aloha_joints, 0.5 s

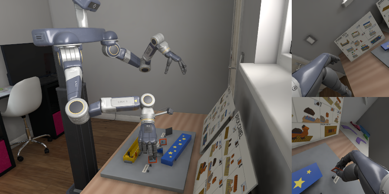R joints 46 46 -80 77 5 -95 99, 531 -341 79, 2 -7 -100, 31 -95 7, 0, tips 15 39 124, 25 50 125, 7 53 125, -10 40 59, -21 40 54. L joints 49 65 -55 107 46 -99 33, 514 234 326, 0 0 -100, -100 0 0, 96, tips 15 12 123, 21 -106 124, 4 -106 125, -13 -107 122, -28 -104 102. Torso joints 623. Base. Camera 769 -1037 579, -33 90 -30, 94 33 -5
[0.858, 1.126, -0.965, 1.872, 0.806, -1.720, 0.577, 1.00, 0.015, 0.012, 0.123, 0.021, -0.106, 0.124, 0.004, -0.106, 0.125, -0.013, -0.107, 0.122, -0.028, -0.104, 0.102, 0.798, 0.812, -1.395, 1.345, 0.088, -1.661, 1.728, 0.00, 0.015, 0.039, 0.124, 0.025, 0.050, 0.125, 0.007, 0.053, 0.125, -0.010, 0.040, 0.059, -0.021, 0.040, 0.054, 0.623, 0.000, 0.000, 0.000]

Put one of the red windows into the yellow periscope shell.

[0.858, 1.127, -0.965, 1.871, 0.806, -1.720, 0.577, 1.00, 0.015, 0.012, 0.123, 0.021, -0.106, 0.124, 0.004, -0.106, 0.125, -0.013, -0.107, 0.122, -0.028, -0.104, 0.102, 0.923, 0.786, -1.561, 1.693, 0.059, -1.708, 1.597, 0.00, 0.016, 0.052, 0.119, 0.022, 0.043, 0.122, 0.006, 0.047, 0.122, -0.010, 0.042, 0.057, -0.021, 0.041, 0.052, 0.623, 0.000, 0.000, 0.000]
